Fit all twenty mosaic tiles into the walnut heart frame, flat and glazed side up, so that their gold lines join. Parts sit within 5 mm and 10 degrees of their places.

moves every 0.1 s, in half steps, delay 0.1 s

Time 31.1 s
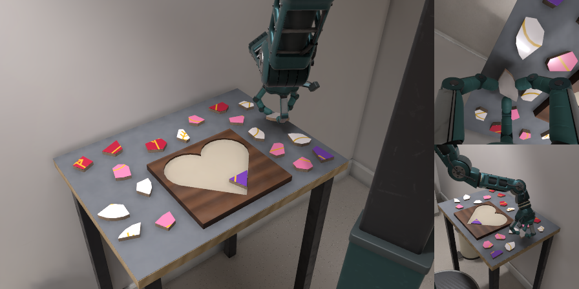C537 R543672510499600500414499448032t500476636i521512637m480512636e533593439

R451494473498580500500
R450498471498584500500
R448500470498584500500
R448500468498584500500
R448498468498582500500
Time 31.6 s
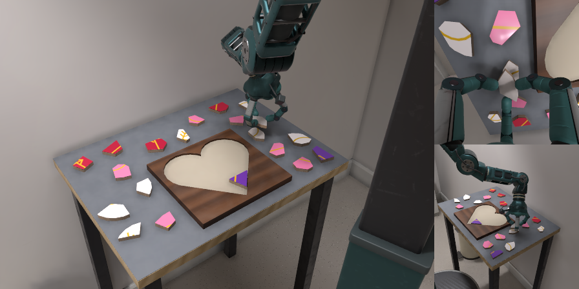C537 R529671502500600501403500524032t500476636i521512637m480512636e526588447

R446498468498584501500
R446500468498584501500
R448500468498584501500
R446500470500584502500
R446500468500584502500
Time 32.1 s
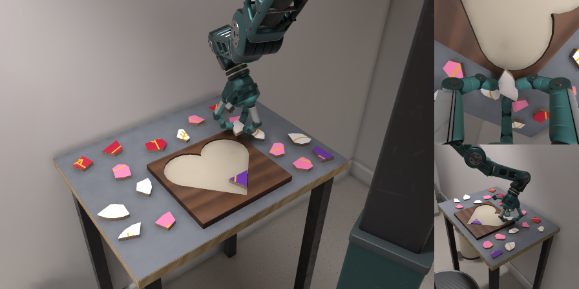C537 R515671494501600500449500586032t500476636i521512637m480512636e521583452

R446500468500586502500
R446502468500582502500
R455508474500568502500
R466514481499550504500
R480516489499530504500
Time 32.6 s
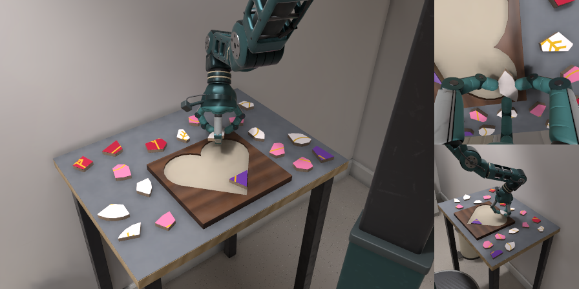C537 R502672486501600500514500599032t500476636i521512637m480512636e522587446

R493514496500514502500t500502499i492495495
R498508500t500501500i493495496m505497497
Ri493495496
Ri493495496
Ri493495496
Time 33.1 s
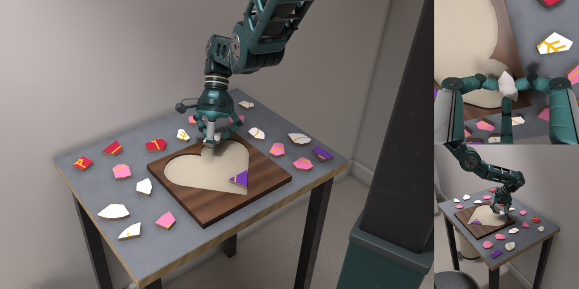C537 R501674486500600499520501598032t500475636i521512637m479512636e522587447

Ri493495496
Ri493495496
Ri493495496
Ri493495496
Ri493495496
R498502501499500496500i494495496
R497504503498500493500i494495496
R497508503501500494500i494495496
R500512500503500495500i494495496e491492504
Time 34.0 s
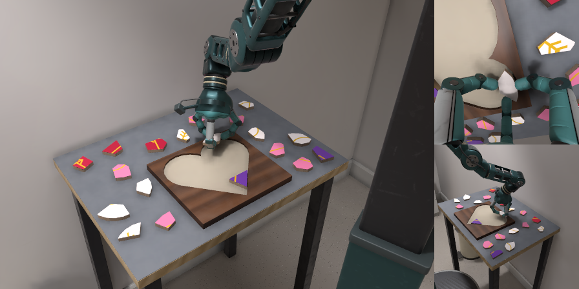C537 R501675486503600499520501598032t500475636i521512636m479512636e520585449

R500514498503500495500i494495496
R500510500i495496497m504498497
Rt500501500i498499499m502499499
Rt500499500i501500500m499500500
Rt500498500i501501500m499501500
